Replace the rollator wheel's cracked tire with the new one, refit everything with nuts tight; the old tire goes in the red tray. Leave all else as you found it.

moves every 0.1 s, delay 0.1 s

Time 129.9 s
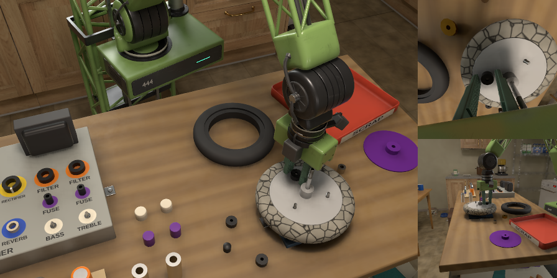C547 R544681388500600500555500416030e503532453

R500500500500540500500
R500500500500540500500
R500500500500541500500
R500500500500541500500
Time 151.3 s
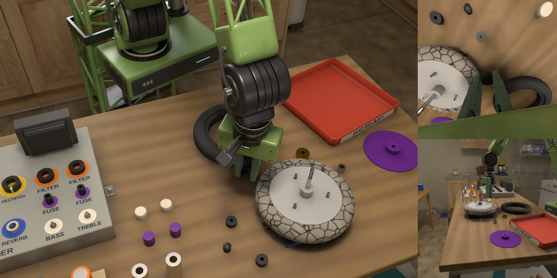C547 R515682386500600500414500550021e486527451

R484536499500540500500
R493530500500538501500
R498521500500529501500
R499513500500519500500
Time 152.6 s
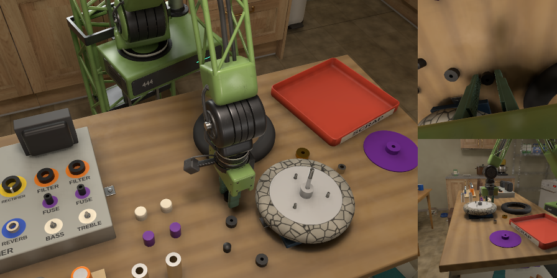C547 R510696386500600500459500591030e487534442

R506462499500510500500
R513455497500520500500
R522454496500528500500
R528459495500533500500
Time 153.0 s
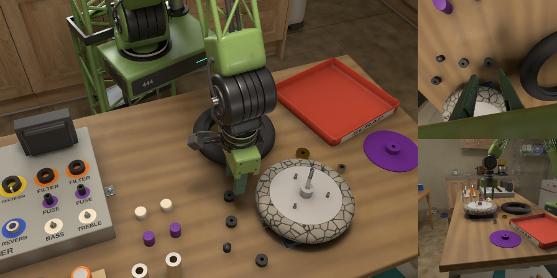C547 R516677385500600500485500599038e486526453

R533465493500536500500
R537467492500536500500
R540471492500536500500
R541476492500535500500
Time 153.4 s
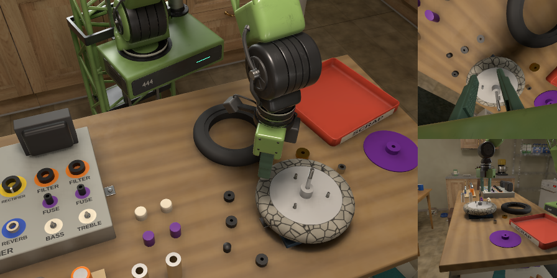C547 R531663382500600500538500593038e490524459

R540483492500532499500
R538496492500524499500
R530512494500516500500
R515532496
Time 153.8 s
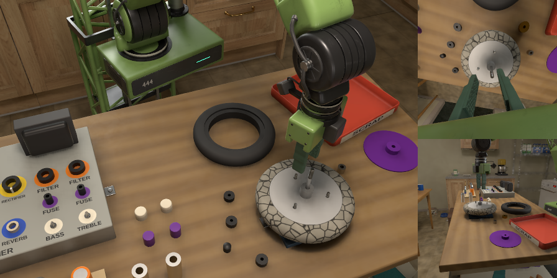C547 R547661379500600500569500572038e499528457

R504541499
R499540500
R500533500
R500523500
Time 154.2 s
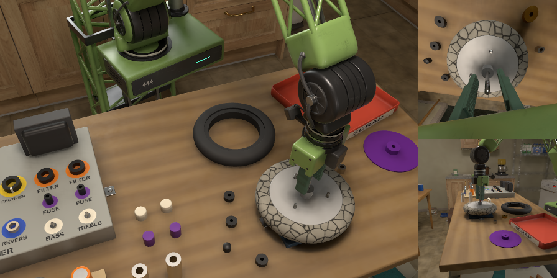C547 R548677378500600500570500571038e504534449

R500513501
R500507501
R500504500500501500462
hold
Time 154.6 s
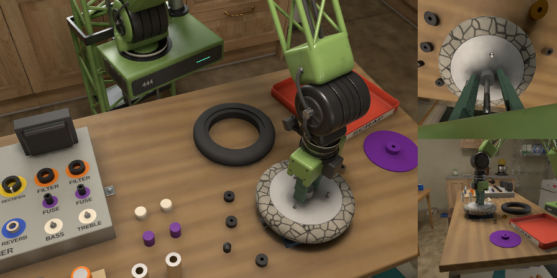C547 R548681378500600500570500571038e505536447

hold
hold
hold
hold
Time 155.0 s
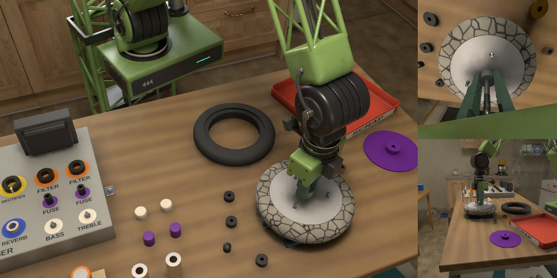C547 R548681378500600500571500571024e505536447

hold
hold
R500499500500491500500
R500499500500486500500
R500498500500504500500
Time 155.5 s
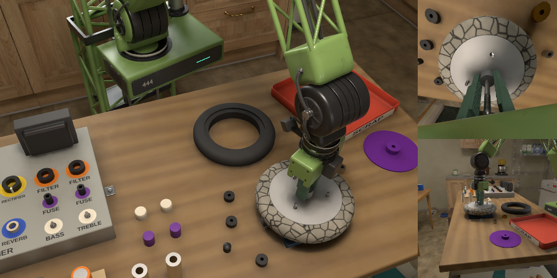C547 R548681378500600500564500577024e505536448

R500497500500522500500
R500497500500507500500
R500497500500480500500
R500496500500491499500
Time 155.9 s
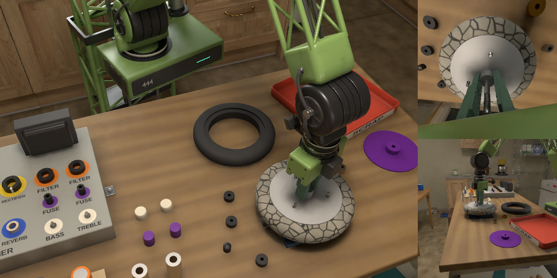C547 R548681378500600500567500575024e505536448

R500496500500517499500
R500496500500511500500
R500497500500484500500
R500497500500486500500
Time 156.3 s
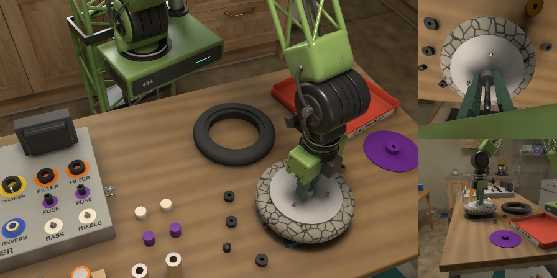C547 R548680378500600500568500573024e504535448

R500497500500513500500
R500497500500514500500
R500497500500489500500
R500497500500483500500
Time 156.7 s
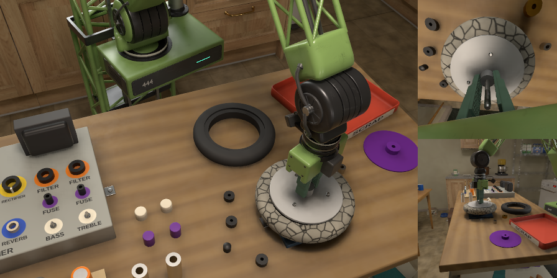C547 R548679378500600500569500572024e504535449

R500497500500507500500
R500497500500516500500
R500497500500495500500
R500497500500481500500
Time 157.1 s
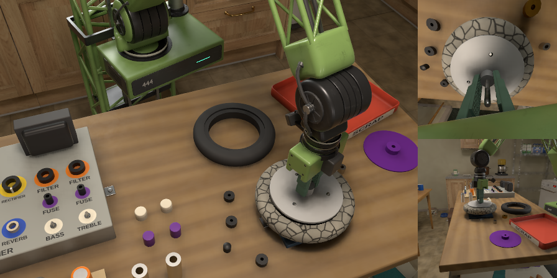C547 R548678378500600500571500571024e504534449

R500497500500501500500
R500497500500518500500
R500497500500501500500
R500497500500478500500
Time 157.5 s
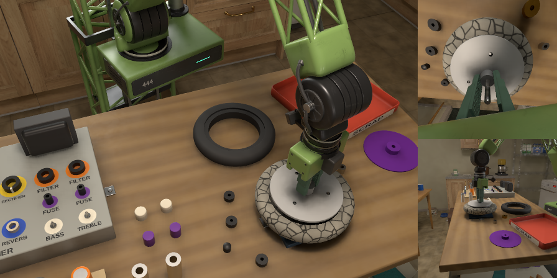C547 R548677378500600500572500569024e504534449

R500495500500485500500
R500493500500501500500
R500492500500506500500
R500494500
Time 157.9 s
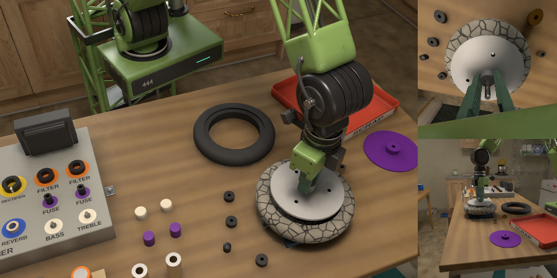C547 R548675378500600500567500575024e503533450

R500495500
hold
hold
hold
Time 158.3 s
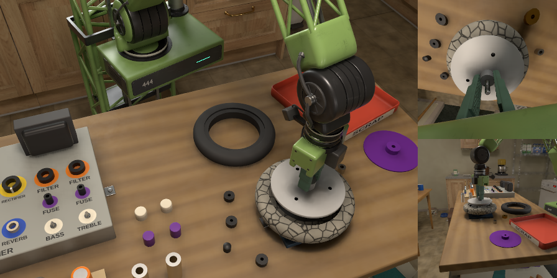C547 R548674378500600500567500574024e503533451

R500486500
R500471500
R500456500
R503451500
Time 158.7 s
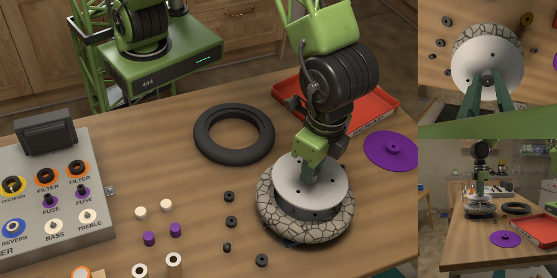C547 R548663378500600500567500574024e500529456

R516459502
R531474503
R544491504
R549500506
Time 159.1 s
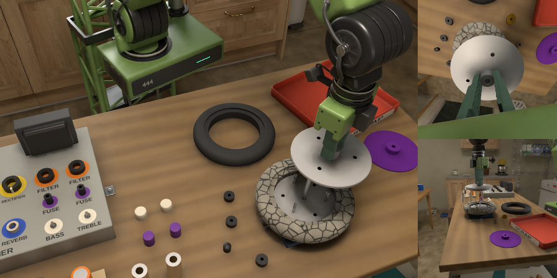C547 R560651380500600500567500574024e503527460

R551510506
R549517506
R546524505
R542530505
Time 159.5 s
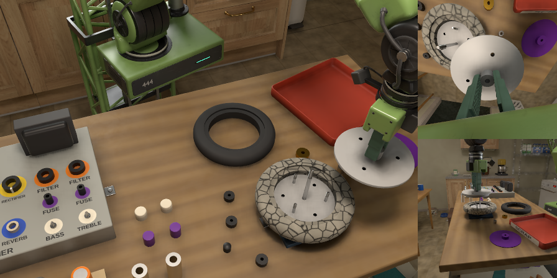C547 R581657382500600500567500574024e517535458

R536537504
R530542503
R521546502
R514547502
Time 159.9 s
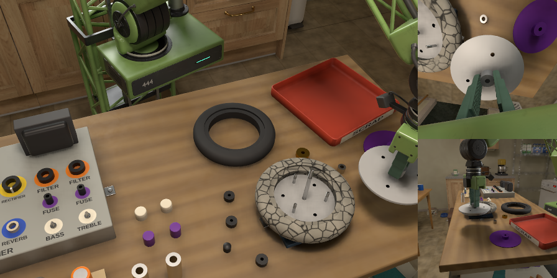C547 R594676384500600500567500574024e529545452

R508541501
R504533500
R501521500
R500512501
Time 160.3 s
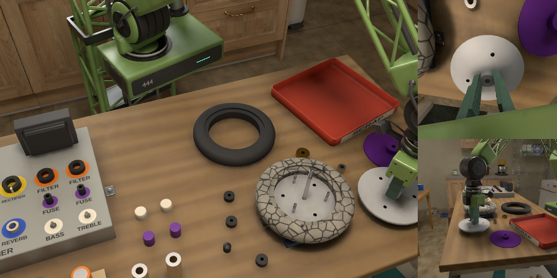C547 R597691384500600500567500574024e535553447

R499505501
R500504500500500500514
hold
hold
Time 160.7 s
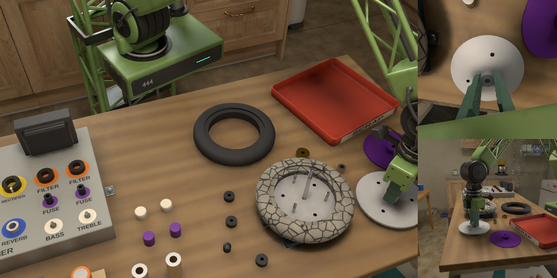C547 R597692384500600500567500574032e536553447

hold
hold
hold
R500487500
R498474500500500500510
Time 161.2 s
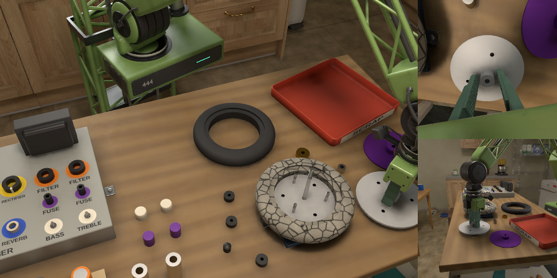C547 R597691384500600500567500574038e535552448

R488468502500503500500
R477471503500507500500
R466474505500510500500
R460477506500512500500
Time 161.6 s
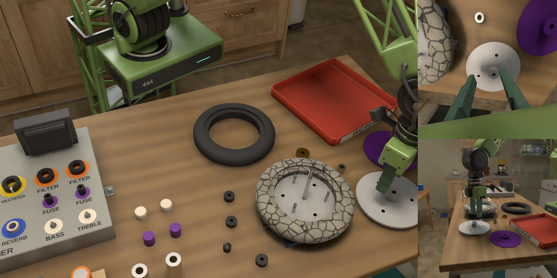C547 R588678385500600500573500568048e526543453

R457483507500513500500
R457489507500513500500
R462500506500510501500
R470511504500506501500
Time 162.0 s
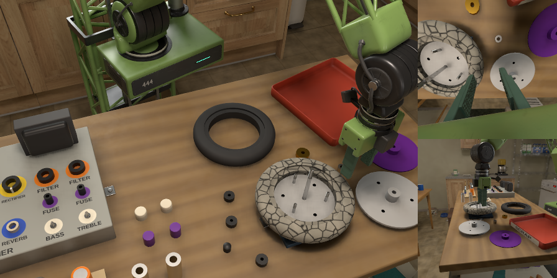C547 R570673388500600499584500554048e514534456

R483522502
R494526501501501500500
R500522500
R500514500
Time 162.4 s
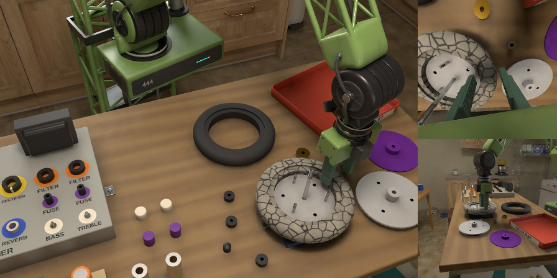C547 R565683389500600500586500551048e515537452

R500506500
R501504500
R500502500
hold
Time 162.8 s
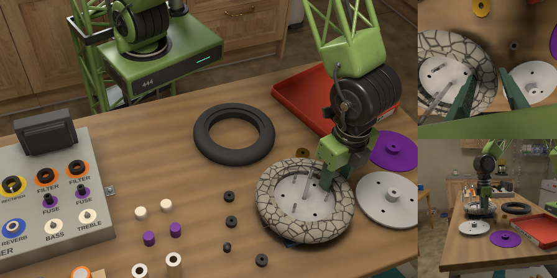C547 R565685389500600500586500551048e516538452

R500500499500500500460
R500500500500500500460
R500500500500500500460
R500500500499500500460
hold
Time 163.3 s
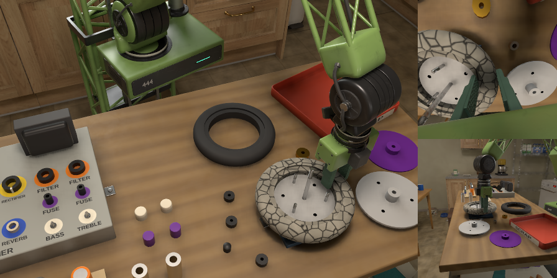C547 R565685389500600500586500551035e516538452

R500500500500500500500
hold
hold
R499500502500497500500
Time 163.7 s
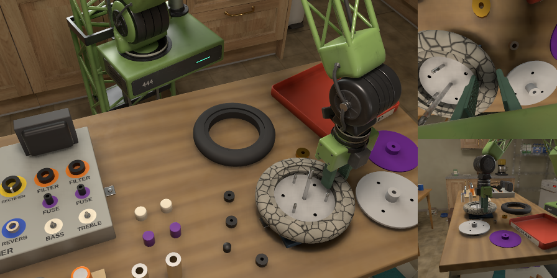C547 R565685389500600500586500551035e516538451

R498499504500494500500
R497498505500491500500
R496497506500489500500
R496496505499490501500
